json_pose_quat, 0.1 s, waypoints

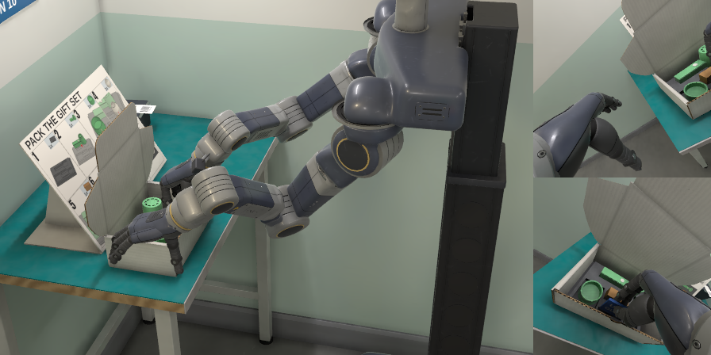R 500 87 82, 1 8 -100, 100 -8 1, 0, tips 15 37 124, 24 52 126, 6 53 125, -10 43 56, -22 42 51. L 472 332 143, 17 -1 -99, -98 3 -17, 96, tips 15 12 123, 21 -106 124, 4 -106 125, -13 -107 122, -28 -104 102. Base. Camera -47 1458 1057, 21 -83 -52, -97 -23 -3
{"right": {"position": [0.500, 0.087, 0.082], "rotation": [0.027, -0.733, -0.679, -0.033], "gripper": 0.000, "thumb": [0.015, 0.037, 0.124], "index": [0.024, 0.052, 0.126], "middle": [0.006, 0.053, 0.125], "ring": [-0.010, 0.043, 0.056], "little": [-0.022, 0.042, 0.051]}, "left": {"position": [0.472, 0.332, 0.143], "rotation": [0.059, -0.695, 0.714, -0.063], "gripper": 0.096, "thumb": [0.015, 0.012, 0.123], "index": [0.021, -0.106, 0.124], "middle": [0.004, -0.106, 0.125], "ring": [-0.013, -0.107, 0.122], "little": [-0.028, -0.104, 0.102]}, "base": [0.000, 0.000, 0.000]}

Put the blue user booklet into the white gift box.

{"right": {"position": [0.501, 0.087, 0.078], "rotation": [0.027, -0.734, -0.678, -0.032], "thumb": [0.016, 0.047, 0.121], "index": [0.022, 0.047, 0.124], "middle": [0.005, 0.047, 0.123], "ring": [-0.010, 0.042, 0.056], "little": [-0.022, 0.041, 0.052]}, "left": {"rotation": [0.059, -0.692, 0.717, -0.063]}}
